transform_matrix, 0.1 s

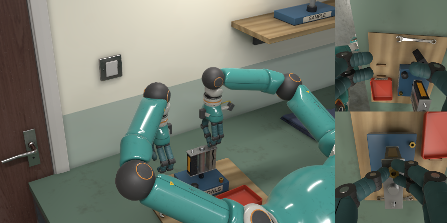R 476 -35 1059, -1 1 -100, -98 20 1, 2, tips 0 -10 145, 12 8 147, -12 10 146. L 431 232 1110, 0 0 -100, 97 -26 0, 45, tips 0 32 129, 12 -30 131, -12 -30 131. Base. Camera -500 986 1962, 67 -57 -49, -65 -76 -1
right matrix: -0.201 -0.980 -0.008 0.476 -0.980 0.201 0.011 -0.035 -0.009 0.010 -1.000 1.059; gripper: 0.002; thumb: 0.000 -0.010 0.145; index: 0.012 0.008 0.147; middle: -0.012 0.010 0.146
left matrix: 0.255 0.967 -0.004 0.431 0.967 -0.255 0.004 0.232 0.002 -0.005 -1.000 1.110; gripper: 0.045; thumb: 0.000 0.032 0.129; index: 0.012 -0.030 0.131; middle: -0.012 -0.030 0.131
base: 0.000 0.000 0.000

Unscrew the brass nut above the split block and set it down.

right matrix: 0.326 -0.945 -0.009 0.477 -0.945 -0.326 0.008 -0.033 -0.011 0.006 -1.000 1.061; gripper: 0.000; thumb: 0.000 -0.003 0.142; index: 0.012 0.000 0.144; middle: -0.012 0.003 0.144
left matrix: 0.255 0.967 -0.004 0.431 0.967 -0.255 0.003 0.232 0.002 -0.004 -1.000 1.110; index: 0.012 -0.031 0.131; middle: -0.012 -0.031 0.131
